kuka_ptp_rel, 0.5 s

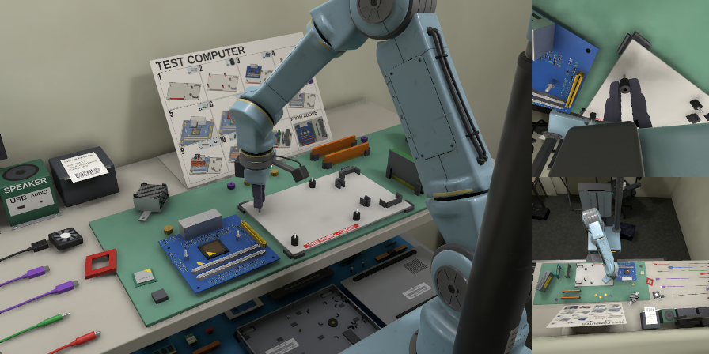R joints 5 29 22 113 -29 47 -28, 510 96 48, 0 0 -100, 69 -73 0, 12. Torso joints 463. Base. Camera -257 564 625, 73 -46 -50, -55 -84 -2

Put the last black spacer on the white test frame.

PTP_REL {A1 -0.45, A2 1.07, A3 -0.55, A4 0.59, A5 -0.20, A6 -1.91, A7 1.20}
GRIP(7.4)
